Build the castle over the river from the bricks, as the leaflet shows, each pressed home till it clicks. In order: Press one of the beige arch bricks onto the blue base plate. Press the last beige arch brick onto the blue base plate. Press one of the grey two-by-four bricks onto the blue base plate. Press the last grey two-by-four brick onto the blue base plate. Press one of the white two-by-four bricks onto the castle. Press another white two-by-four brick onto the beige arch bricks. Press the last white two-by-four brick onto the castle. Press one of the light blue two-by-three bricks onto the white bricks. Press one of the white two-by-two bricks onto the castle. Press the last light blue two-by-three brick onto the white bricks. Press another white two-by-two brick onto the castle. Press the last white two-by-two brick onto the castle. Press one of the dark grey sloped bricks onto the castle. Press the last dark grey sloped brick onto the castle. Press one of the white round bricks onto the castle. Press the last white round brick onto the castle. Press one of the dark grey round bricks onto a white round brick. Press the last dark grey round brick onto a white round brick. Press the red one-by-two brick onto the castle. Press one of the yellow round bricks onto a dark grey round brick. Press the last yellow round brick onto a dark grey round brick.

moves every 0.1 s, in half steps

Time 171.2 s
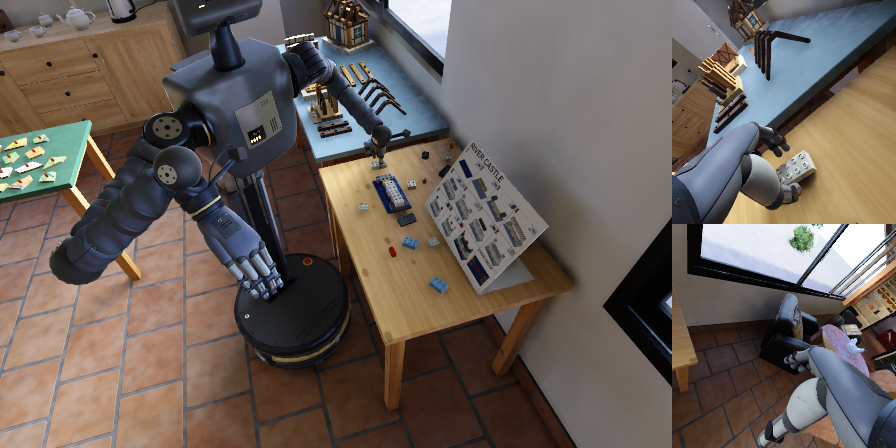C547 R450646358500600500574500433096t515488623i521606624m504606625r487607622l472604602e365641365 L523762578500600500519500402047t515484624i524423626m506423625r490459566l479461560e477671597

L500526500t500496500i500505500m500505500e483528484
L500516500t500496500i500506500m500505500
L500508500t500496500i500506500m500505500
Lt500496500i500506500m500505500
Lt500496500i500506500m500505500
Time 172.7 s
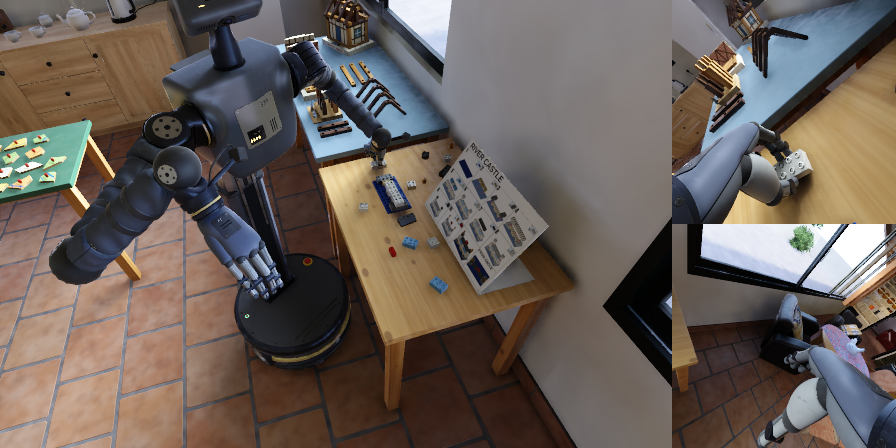C547 R450646358500600500574500433096t515488623i521606624m504606625r487607622l472604602e365641365 L523763578500600500518500402027t515476624i524435626m506434625r490459561l479460555e475674595

L474452481500524500500e473472521
L455446465500542500500r500499497l500500498e453468522
L442458451500558500500e442472517
L442474444499566498500
L456484445499570498500t502485497i498508498r500499498l500499498
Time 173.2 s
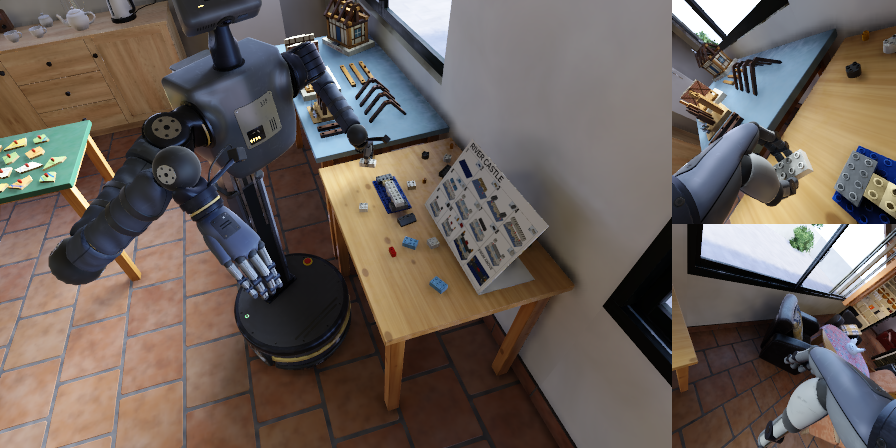C547 R450646358500600500574500433096t515488623i521606624m504606625r487607622l472604602e365641365 L511752566501600500471500404027t515477624i524435626m507434626r490459558l479460553e465666600

L479484447500570500500
L504484453500570500500e548458517
L521484459500570500500m499507497r499499499e563454515
L531490467500560500500e562460509
L535494473498546501500e517482504
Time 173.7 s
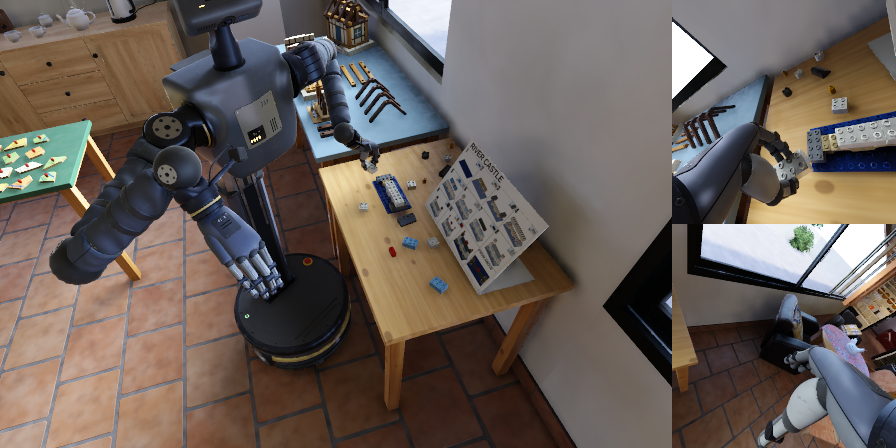C547 R450646358500600500574500433096t515488623i521606624m504606625r487607622l472604602e365641365 L515748555501600500421501438027t516477625i524435626m506435625r490457556l478459551e477655604

L540496480498540501500e443512500
L549498484500544500500e441516499
L560502484501550497500e497500499
L556510484499542498500e525496499
L539516490500526500500e515504498
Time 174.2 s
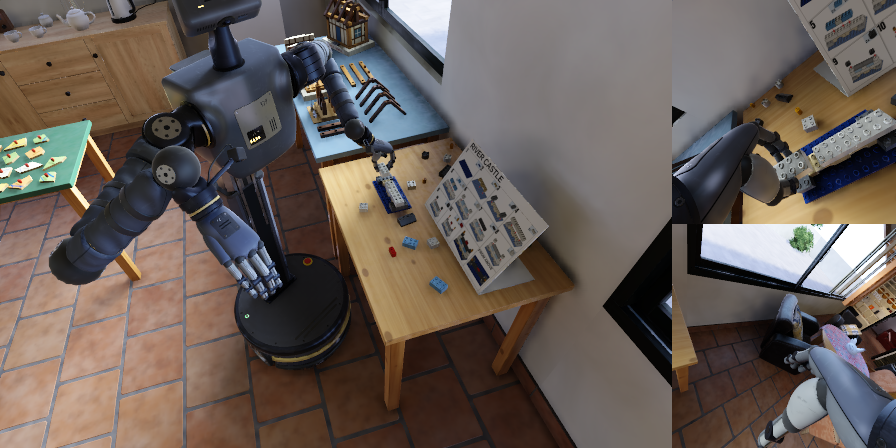C547 R450646358500600500574500433096t515488623i521606624m504606625r487607622l472604602e365641365 L528750550500600500404500473027t516477625i524435626m506435625r490457556l478459551e473656604

L520514495500512500500e503508498
hold
hold
hold
L501502502
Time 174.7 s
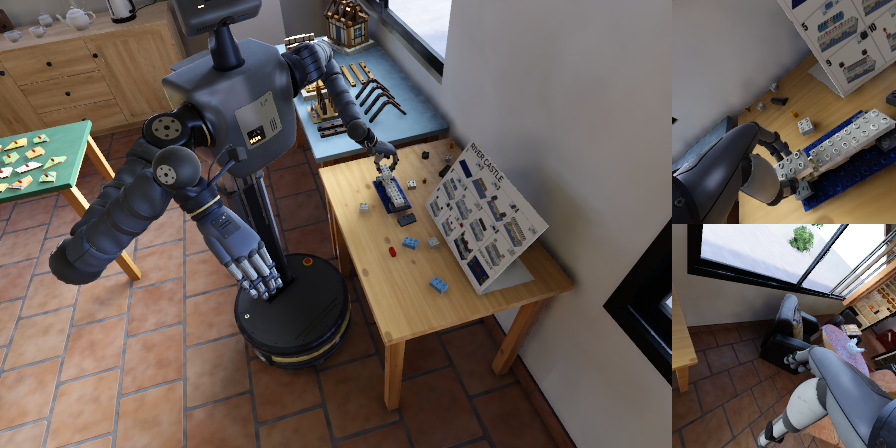C547 R450646358500600500574500433096t515488623i521606624m504606625r487607622l472604602e365641365 L529751550500600500403500476027t516477625i524435626m506435625r490457556l478459551e473657603

L503516501
L502528499497500499500t500484496m500506498
L500528496
L501522494
L500516496
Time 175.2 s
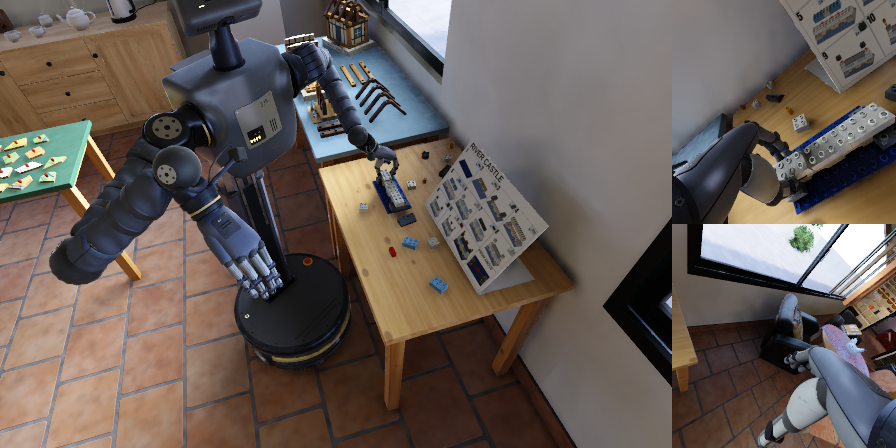C547 R450646358500600500574500433096t515488623i521606624m504606625r487607622l472604602e365641365 L530757549501600499403500476027t515477624i524435626m506435626r490457556l478459551e472662602

L502510499
L500504500
hold
hold
L500512500498500501500t502475493i499513496m500511496r500500501
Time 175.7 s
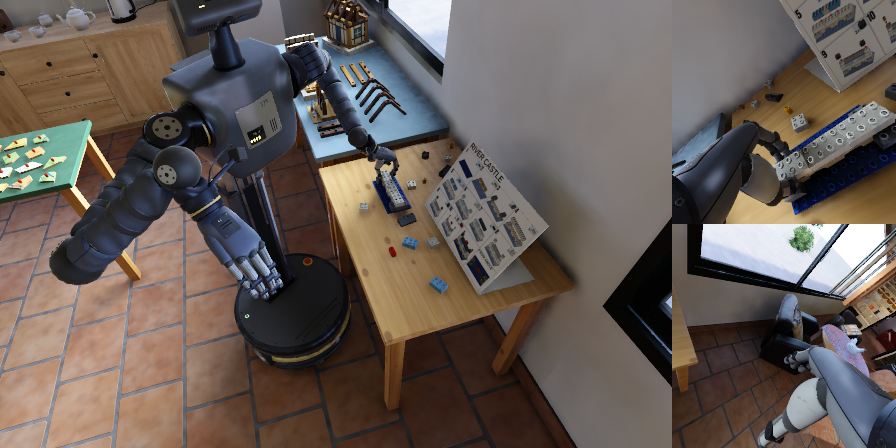C547 R450646358500600500574500433096t515488623i521606624m504606625r487607622l472604602e365641365 L530758549501600499403500476027t515476624i524435626m506435625r490457556l478459551e472663601

L498522501t503463486i498519493m499517492l500500501
L497528499497502499500t504461484i497520492m499517492
L497536499m500517492r500499500l500499500e499518491
L501530502499500503500r500499499e503514493
L502528503m500517493e501514494
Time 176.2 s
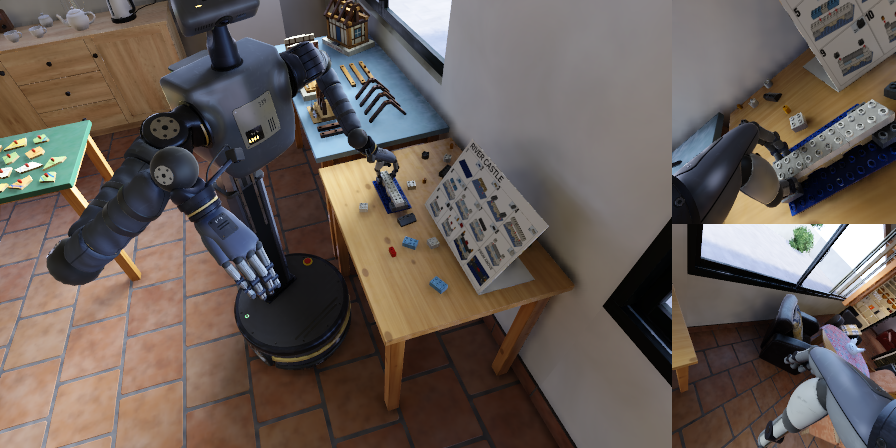C547 R449646358501600500574500433096t515488623i521606624m504606625r487607622l472604602e365641365 L530759549502600497403501476025t515476624i523436625m507436624r490457556l478458551e472664601

L501516502e499508498
L499506503e498500501
L498506501e497500499
L498506501
hold
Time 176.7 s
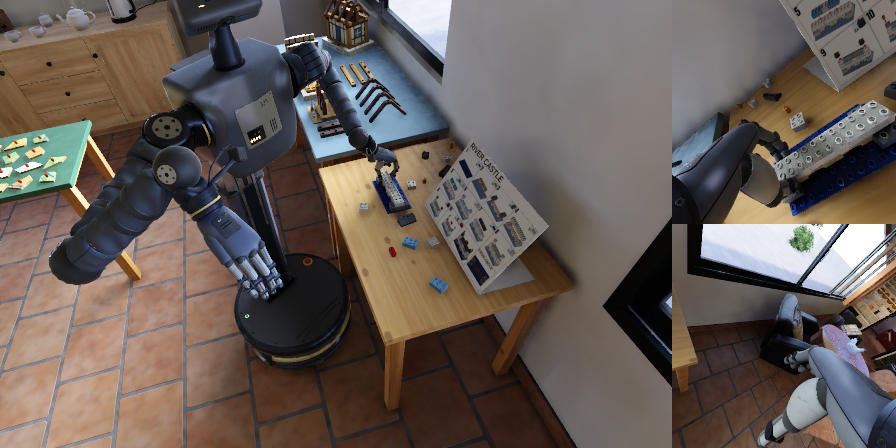C547 R450646358500600500574500433096t515488623i521606624m504606625r487607622l472604602e365641365 L530759549501600497403500476025t515476624i523436625m506436624r490457556l478458551e473663601

hold
L500504500t503470490i499514495m499513495
L500502500t501489498i500505499m500505499
Lt500501500i500499500m500499500
L500498500t500502500i499498500m500498500
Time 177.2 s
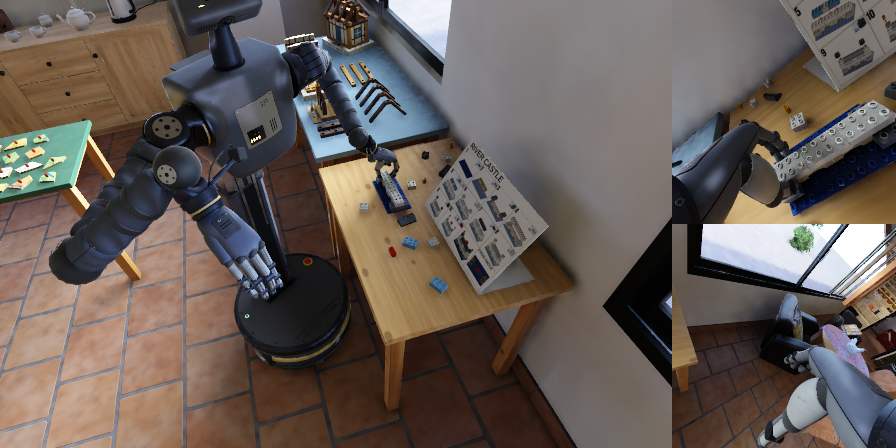C547 R450646358500600500574500433096t515488623i521606624m504606625r487607622l472604602e365641365 L530759549500600498403500476029t515478624i524435625m506435625r490457556l478458551e472663601

L501486497t500503500i499497500m500497500
L501468494500498500500t500503500i500496500m500496500
L505442478500492500500t500509499i500488500m500488500r500502503l501502503e511482507
L508428455500486500500t500510500i501485500m500486500r500501503l501503505e521498499
L511444423500478500500m500489500r500502506l500501503e529554470
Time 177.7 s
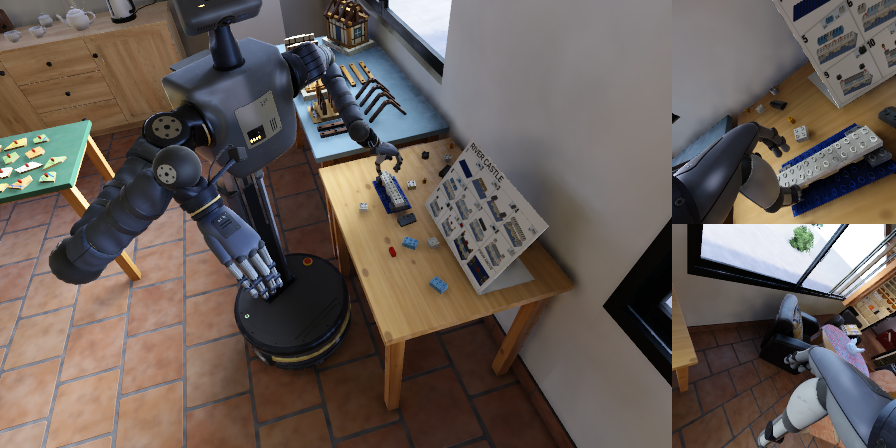C547 R450646358500600500574500433096t515488623i521606624m504606625r487607622l472604602e365641365 L531746542501600497405500469053t515488624i523421625m506421625r490458559l478460555e475660602

L517472398502470499500t500503500r500501503l501502503e532610438
L519492387503466501500m500498500l501501503e514648402
L519500387501464502500r500500502e501652372
L518504381501464502500
L519504375501462502500r500500502l500500502
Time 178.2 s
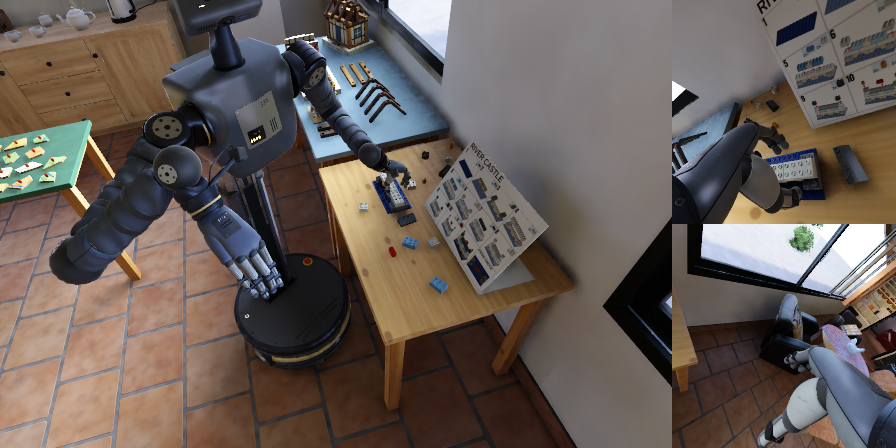C547 R450646358500600500574500433096t515488623i521606624m504606625r487607622l472604602e365641365 L536745512501600499420500440057t515489624i524418625m506418625r490459563l479461558e479695574

L522504376500462500500r500500502
L522504380500464500500r500500502
L521502381500466500500e519540340
L521502381500464500500r500501501e489528323
L516514393500468500500e482510337
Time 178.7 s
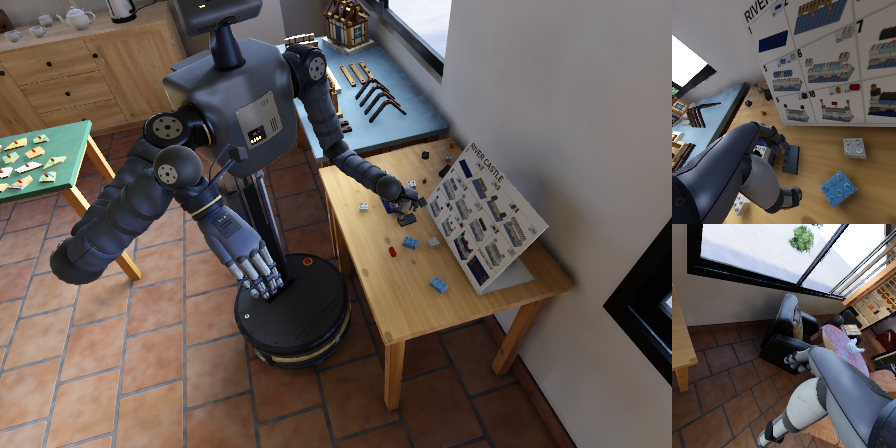C547 R450646358500600500574500433096t515488623i521606624m504606625r487607622l472604602e365641365 L541746479500600500445500417057t515490624i524417625m506418625r490460566l478461559e483710529

L511532408500474500500
L509538443500482500500
L506534475
L502524496
hold
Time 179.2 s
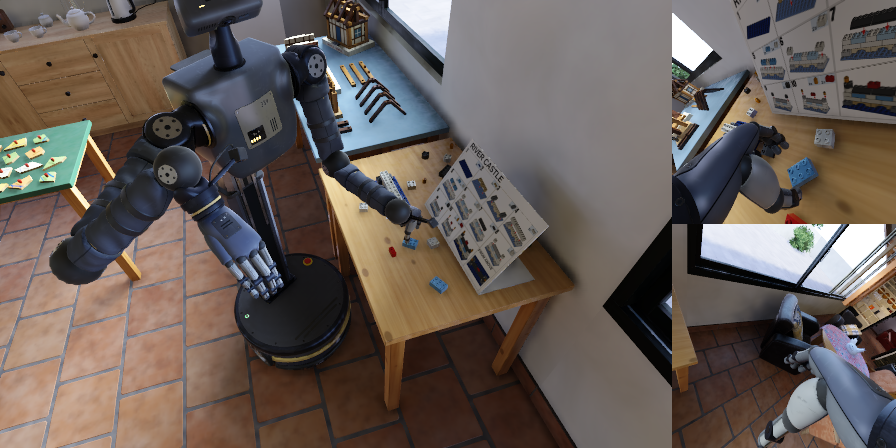C547 R450646358500600500574500433096t515488623i521606624m504606625r487607622l472604602e365641365 L543754469500600500454500411057t515490624i524417625m506418625r490460566l478461559e483709510

hold
hold
L500522500t500498500i500502500m500501500
L501544502t500494500i500505500m500504500
L501548502500498500500
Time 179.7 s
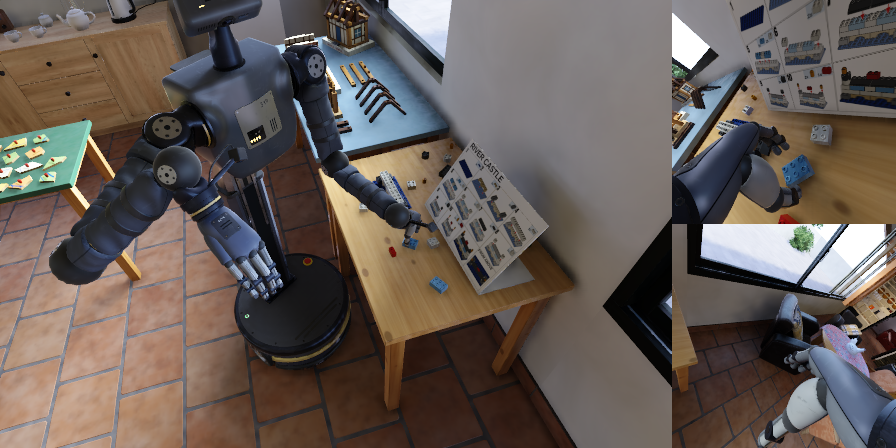C547 R450646358500600500574500433096t515488623i521606624m504606625r487607622l472604602e365641365 L543760469500600500454500411051t515486624i524421625m506420625r490460566l478461559e482709511

L500538500t500495500i500505500m500504500
L499526498t500496500i500505500m500504500
L500516500t500496500m500504500
L501508502i500504500m500504500
Lt500497500i500504500m500504500
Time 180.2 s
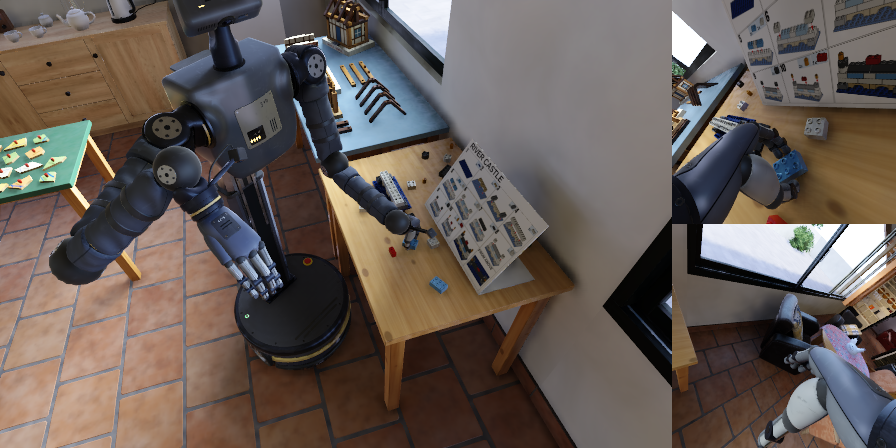C547 R450646358500600500574500433096t515488623i521606624m504606625r487607622l472604602e365641365 L543765469500600500455500411040t515481624i524427625m506425625r490460566l478461559e482709510

Lt500497500i500504500m500504500
Lt500497500i500504500m500504500
Lt500497500i500504500m500504500
Lt500497500i500504500m500504500
Lt500497500i500504500m500504500
Lt500501500i500499500m500504500
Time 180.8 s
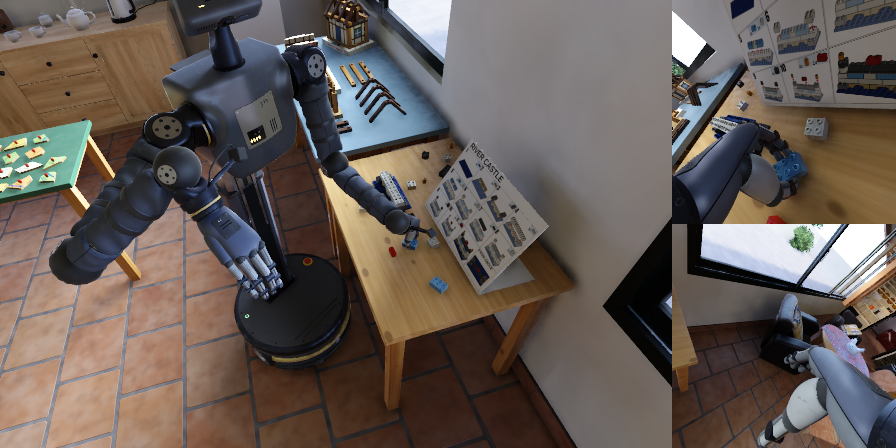C547 R450646358500600500574500433096t515488623i521606624m504606625r487607622l472604602e365641365 L543765469500600500455500411030t515477624i524433625m506433625r490460566l478461559e482709510

Lt500498500i500501500m501500500
Lt501492499i499503499m500502499r500499498l501499499
L500498500t501485497i499506498m500504498r500500497l501500497
L500486500500502500500i499507498m500505498r500500497l501500497
L500470507500504500500t501486497i499508498m500507498r500500497l501500497
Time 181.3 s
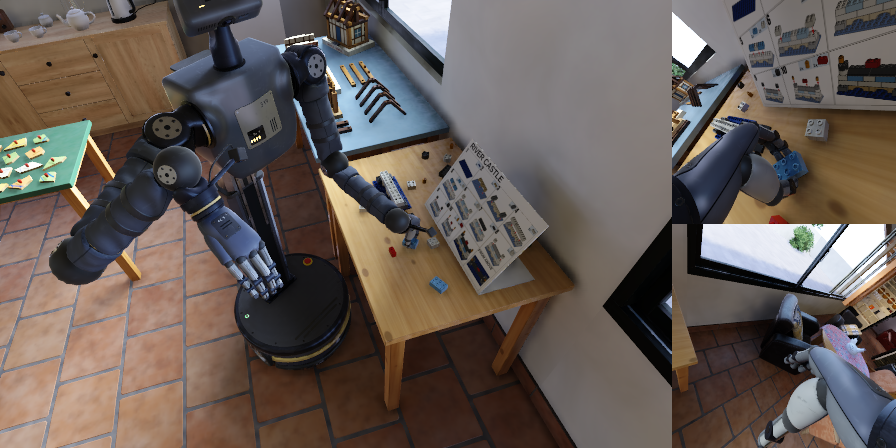C547 R450646358500600500574500433096t515488623i521606624m504606625r487607622l472604602e365641365 L543764469500600500454500411028t515475624i524433625m506433625r490460563l479461557e482709510

L496452528500512500500r500500497l501500497
L492442555500524500500r500500497e493512580
L489454585500536500500r500500497l500500498
L488470609500546500500
L486474617500550500500i499507499r500499498l500499498
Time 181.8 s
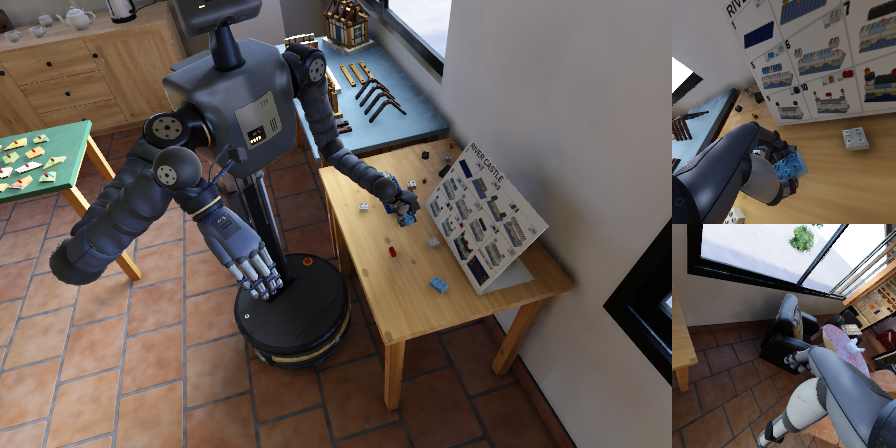C547 R450646358500600500574500433096t515488623i521606624m504606625r487607622l472604602e365641365 L541751489500600500429500429027t515476624i524434625m506433625r490460559l479461553e478711534

L486472614501550502500
L487476612501550502500e486442667
L487484612500550500500r499499499l500499499e486418667
L486494603500546500500e483406647
L488504587500538500500e486408617
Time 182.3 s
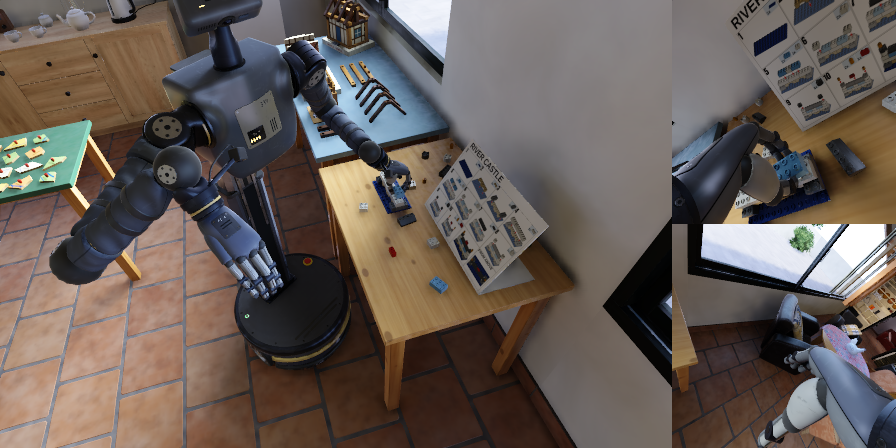C547 R450646358500600500574500433096t515488623i521606624m504606625r487607622l472604602e365641365 L537747518500600500406500467027t515476624i523434626m506433625r490459557l479459552e473694577

L492512559500524500500r500499499l500499499
L496516531500512500500
hold
L499504503500502500500
hold
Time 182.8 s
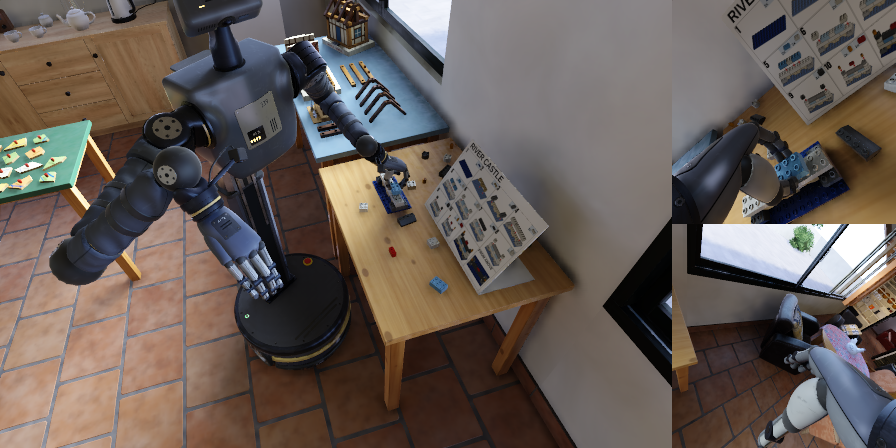C547 R450646358500600500574500433096t515488623i521606624m504606625r487607622l472604602e365641365 L536750524500600500403500476027t515476624i523434626m506434625r490458556l478458551e472684587

hold
L500508500502498496500
L500516500504496495500
L500516500
L500512500
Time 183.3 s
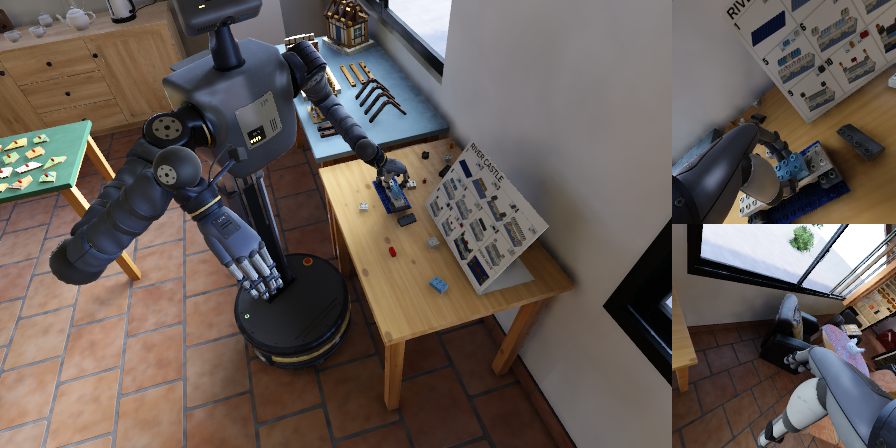C547 R450646358500600500574500433096t515488623i521606624m504606625r487607622l472604602e365641365 L536752524502600502403502474027t515476624i523434626m506434625r490458556l478458551e471686586

hold
L498506501500500500500
hold
hold
L498502501
L497498499
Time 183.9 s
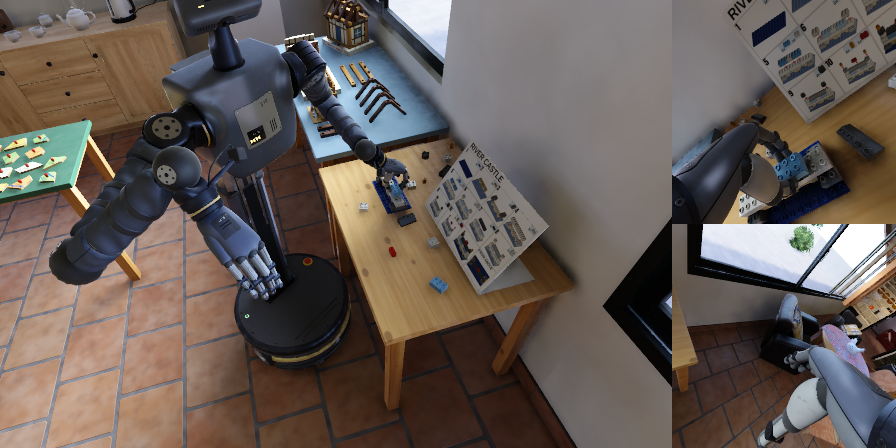C547 R450646358500600500574500433096t515488623i521606624m504606625r487607622l472604602e365641365 L536752524503600501403503474027t515476624i523434626m506434625r490458556l478458551e470686586

hold
L499500498
L499502498
L500504500
L500504500
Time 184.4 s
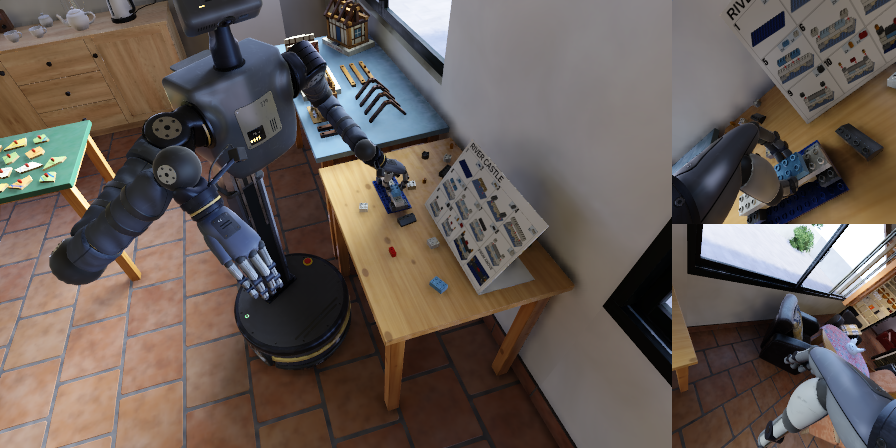C547 R450646358500600500574500433096t515488623i521606624m504606625r487607622l472604602e365641365 L536752524502600502403503474027t515476624i523434626m506434625r490458556l478458551e470687585

hold
hold
L500514500501500497500t502476493i499511496m499510496l500500501
L500524500500500496500t504464486i498518494m499516493
L498530501t505462484i498518493m499516493r500499500
L498534501t505462484i498518493m499517493e499508494
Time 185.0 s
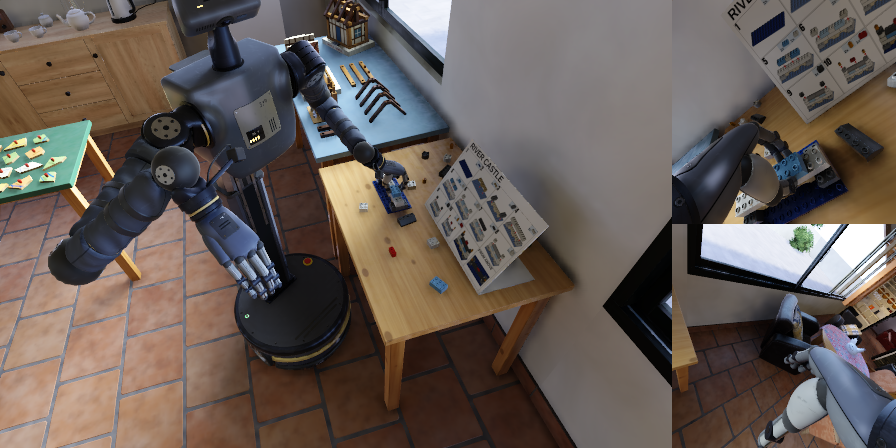C547 R450646358500600500574500433096t515488623i521606624m504606625r487607622l472604602e365641365 L536753524505600501403505474026t514475624i523435625m506434624r490458556l478458552e469687585

L501534502i498519493l501500499e501506494
L504530502501500502500t505463485e501506494
L502518503
L501508502
L501506502
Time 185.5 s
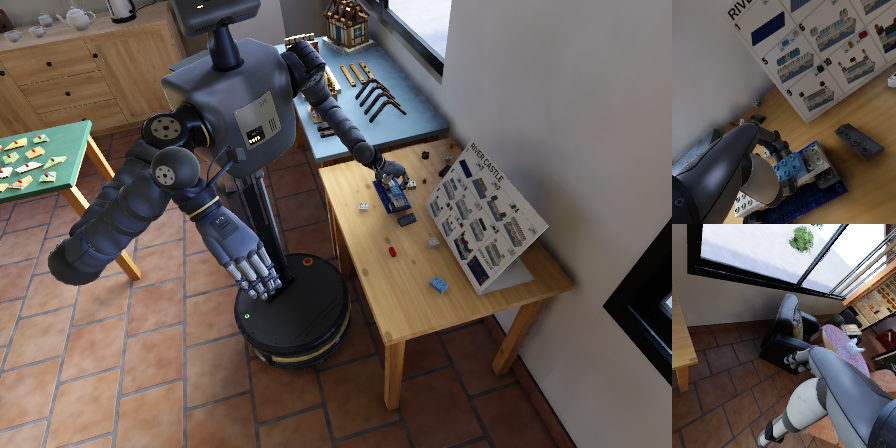C547 R450646358500600500574500433096t515488623i521606624m504606625r487607622l472604602e365641365 L536754524505600502403505474026t514475624i524435625m505435624r490457556l478458551e470687585

hold
hold
hold
L500504500t503470490i497514496m500513496
L502502499t501490498i499505499m500505499
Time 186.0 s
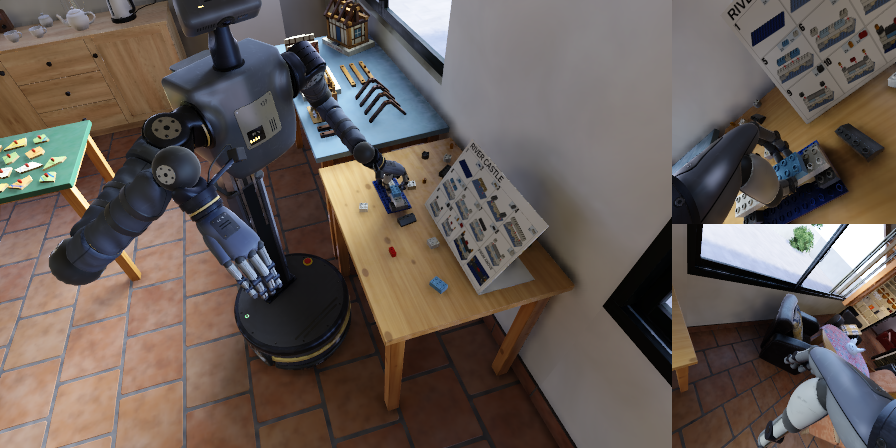C547 R450646358500600500574500433096t515488623i521606624m504606625r487607622l472604602e365641365 L536754524505600502403505474026t514475624i524435625m505435624r490457556l478458551e469687585

L503502501t500501500i500499500m500499500
L501498502t500502500i501498500m500498500
L500486500t500502500i501497500m500497500
L496468498t500503500i500496500m500496500
L478446495500506500500t501510500i500488500m500488500r500501502l500502504e502476522
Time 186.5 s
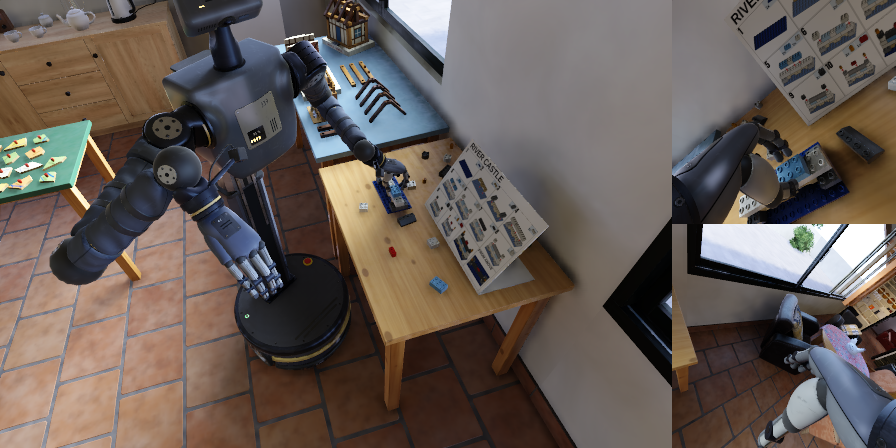C547 R450646358500600500574500433096t515488623i521606624m504606625r487607622l472604602e365641365 L536750523505600502403505474033t514479624i525432625m505431624r490457556l478458551e470686586

L453440489499516503500t501511500i500486500m500487501r500502506l500501503
L420480481500526504500i500489500m501490501r500501505l500502506
L394530474499534506500t500503500i499495500
L390546471499534506500m501498500r500500502l500500503e459480514
L403538476500530504500r500500502l501500502e471484511
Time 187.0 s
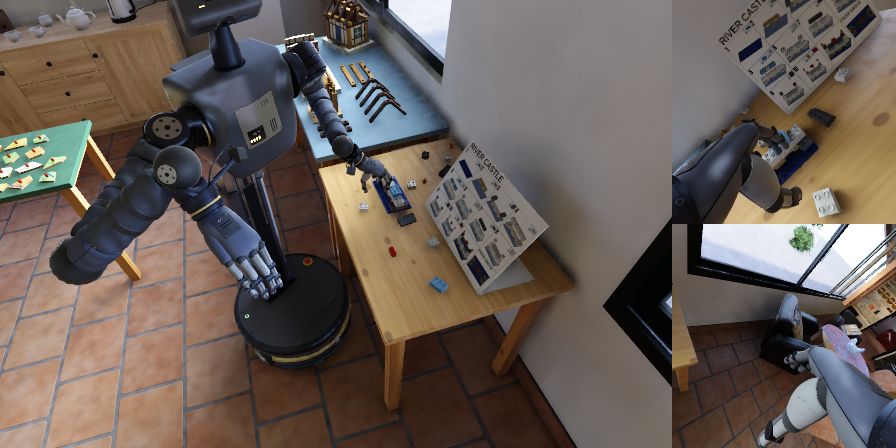C547 R450646358500600500574500433096t515488623i521606624m504606625r487607622l472604602e365641365 L514748518502600501400502498057t515490624i524418625m506418625r490459562l478461557e463679592

L437532485499520503500m500499500r500500502
L470528493499510503500r500500502
L489516497498504501500l500500501
hold
L500500500r500501501l500500501
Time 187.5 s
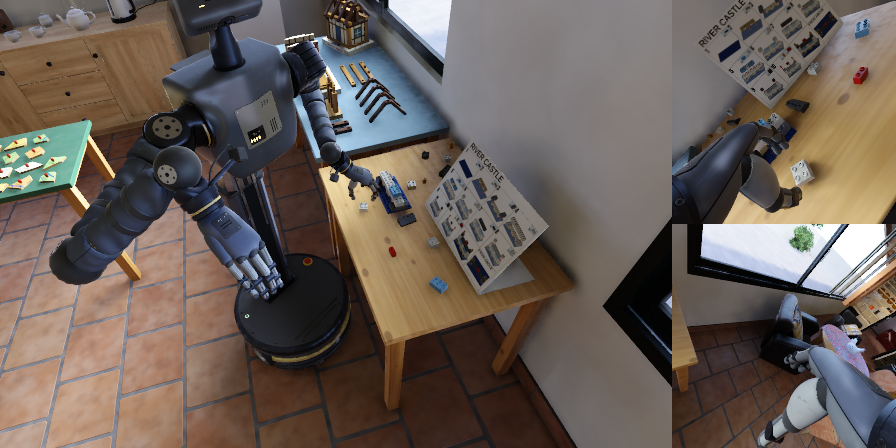C547 R450646358500600500574500433096t515488623i521606624m504606625r487607622l472604602e365641365 L505754516501600500400501508057t515489624i523418625m506417625r490459565l479461559e460678592

hold
L502504499t500495500i500504500m500504500r500501501
L500522500t500494500i500505500m500505500
L500542500501500502500i500505500m500505500
L501544502t500496500i500505500m500505500
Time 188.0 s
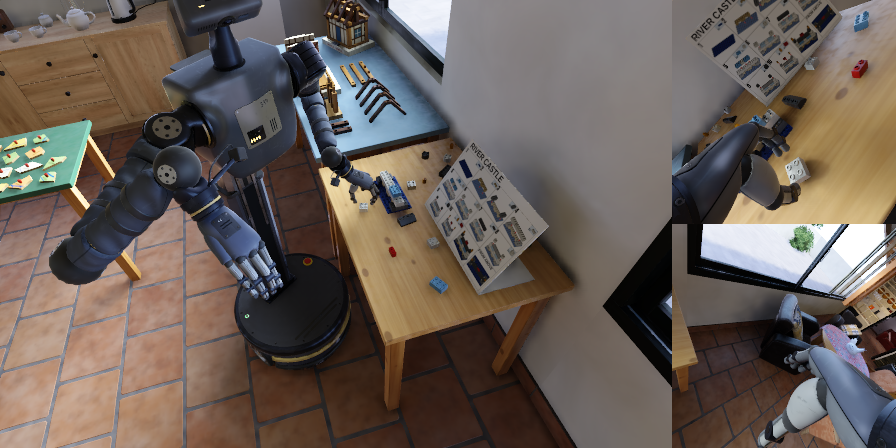C547 R450646358500600500574500433096t515488623i521606624m504606625r487607622l472604602e365641365 L505760516500600501400500508047t515484624i523423625m506422625r490460566l479461560e459680590

L500536500t500496500i500505500m500505500
L500526500t500496500i500504500m500505500
L500518500t500496500i500504500m500505500
Lt500496500i500504500m500505500
L500502500t500496500i500504500m500505500
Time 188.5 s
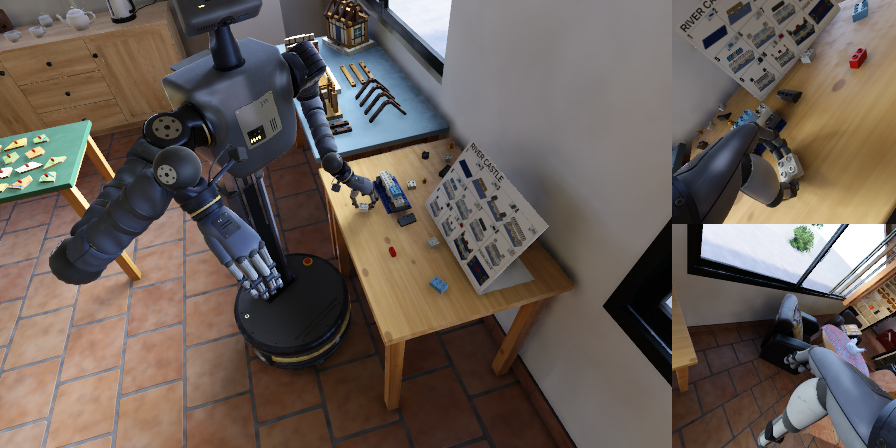C547 R450646358500600500574500433096t515488623i521606624m504606625r487607622l472604602e365641365 L505765516500600501400500508034t515478624i523430625m506430625r490460566l479461560e458683588

Lt500496500i500504500m500505500
Lt500496500i500504500m500505500
Lt500501500i500504500m500501500
Lt500499500i501500500m500501499
Lt500492498i500501499m500504498r500500499l500500499
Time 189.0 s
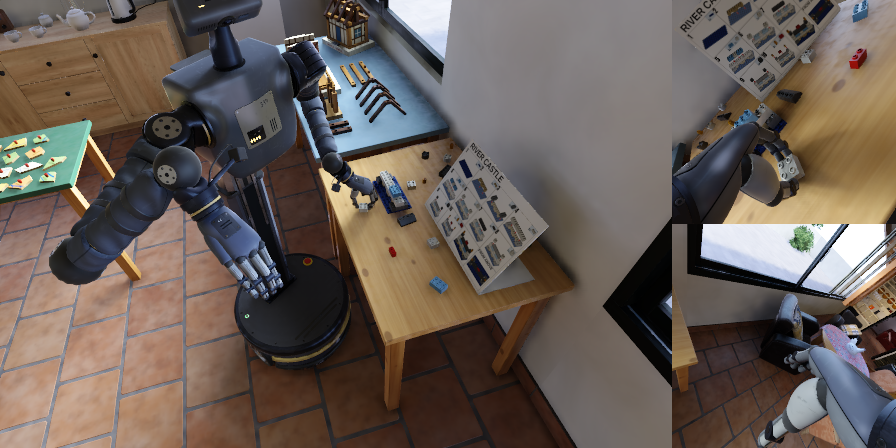C547 R450646358500600500574500433096t515488623i521606624m504606625r487607622l472604602e365641365 L505765516500600500400500508030t515478625i524433625m506433625r490460566l479461560e458683588

Lt501486497i499503499m500506498r500500497l500500497
Lt501484497i499506499m500507498l501500497
Lt501486497r500500497
L500498500i499507498m499508497r500500497l501499498
L501484502l501500498
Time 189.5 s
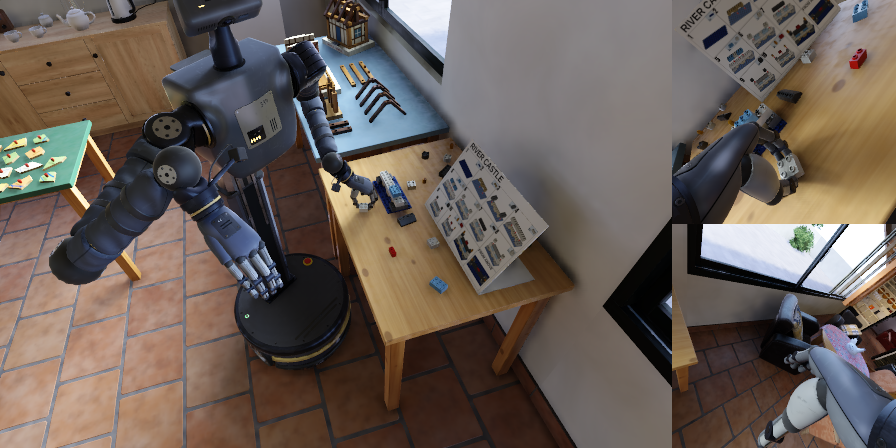C547 R450646358500600500574500433096t515488623i521606624m504606625r487607622l472604602e365641365 L505764516500600500400500508027t515475624i523433625m506433625r490460561l479460556e458683588

L505466504500498500500r500500497l500500498e511484514
L525446517500492500500r500500497l500500498e521474522
L552430534500484500500e528466530
L576428550500476500500r500499498l500499498e535462530
L589436560500470500500e540464527
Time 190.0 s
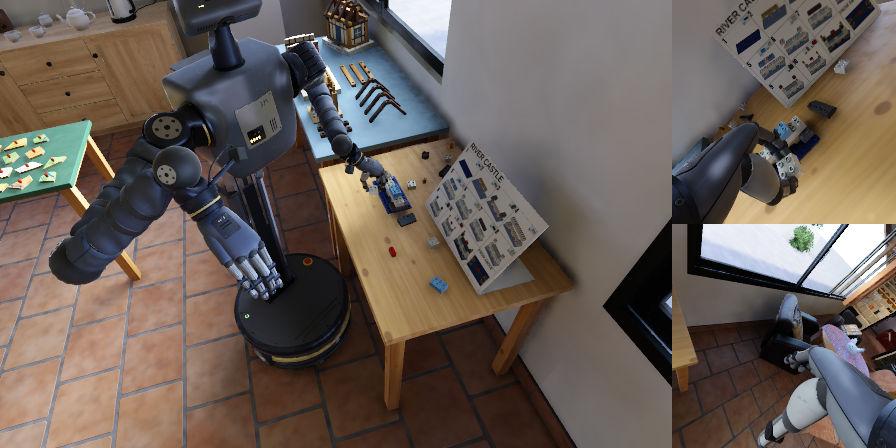C547 R450646358500600500574500433096t515488623i521606624m504606625r487607622l472604602e365641365 L517748524500600500400500494027t515475624i523433625m506434625r491460558l479460553e464675594

L592456561500470500500e537474517
L582480553500472500500r499499499l500499499e530488507
L555502536500480500500
L530514519501490497500
L511512507r500499499l500499499
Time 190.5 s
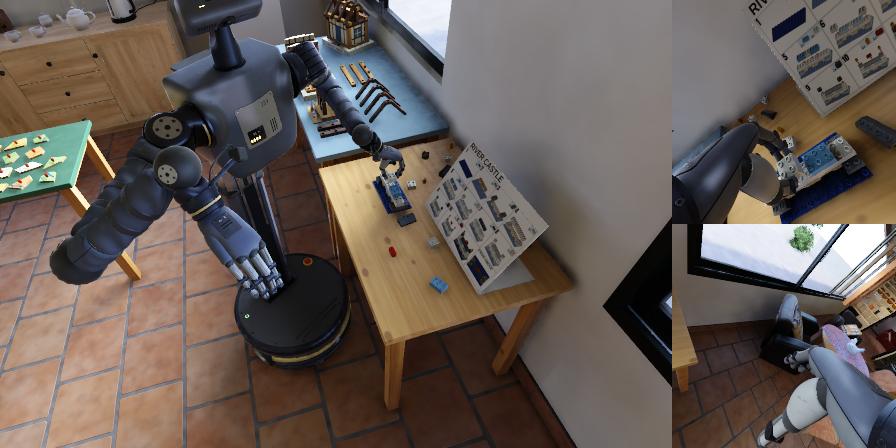C547 R450646358500600500574500433096t515488623i521606624m504606625r487607622l472604602e365641365 L533746535500600500403500476027t515475624i523433625m506434625r490459557l478458552e471672596

L501506502
L497502499500500500500
hold
L500502500
L500514500501504502500
L500526500501508502500
